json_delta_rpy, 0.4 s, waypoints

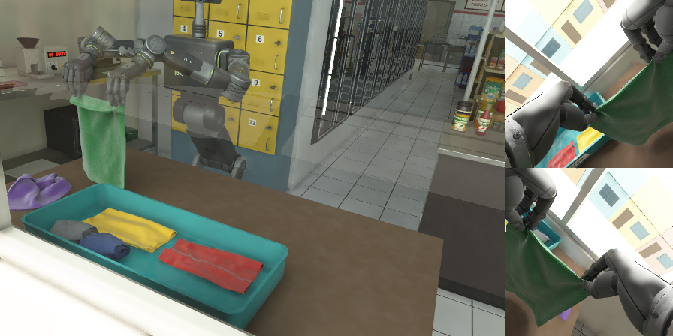R 646 -32 1128, 26 0 -97, 95 19 25, 0, tips 16 37 125, 22 51 126, 7 51 126, -13 47 122, -28 49 109. L 646 136 1128, 26 0 -97, -95 18 -26, 1, tips 16 -36 125, 21 -52 126, 5 -53 126, -12 -47 122, -27 -49 109. Base. Camera 1587 1092 1463, -83 -40 -38, -46 88 9

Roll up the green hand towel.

{"right": {"position": {"x": 3.8, "y": 3.8, "z": 19.5}, "rotation": {"roll": 0.2, "pitch": -1.0, "yaw": 0.2}, "thumb": {"thumb_x": 3.4, "thumb_y": 37.9, "thumb_z": -20.0}, "index": {"index_x": -3.2, "index_y": -21.4, "index_z": -10.2}, "middle": {"middle_x": -1.7, "middle_y": -10.2, "middle_z": -5.7}, "ring": {"ring_x": 0.0, "ring_y": 0.7, "ring_z": -0.1}, "little": {"little_x": 0.9, "little_y": 0.8, "little_z": -0.1}}, "left": {"position": {"x": 3.1, "y": 3.1, "z": 18.5}, "rotation": {"roll": -0.2, "pitch": -0.8, "yaw": 0.0}, "grip": 0.00, "thumb": {"thumb_x": 3.5, "thumb_y": -37.2, "thumb_z": -19.6}, "index": {"index_x": -2.3, "index_y": 22.4, "index_z": -10.5}, "middle": {"middle_x": 0.3, "middle_y": 10.6, "middle_z": -5.6}, "ring": {"ring_x": 0.1, "ring_y": -0.5, "ring_z": -0.2}, "little": {"little_x": -0.7, "little_y": 0.7, "little_z": -0.1}}, "base": {"forward": 0.3, "left": 0.1, "turn_left": 0.0}}
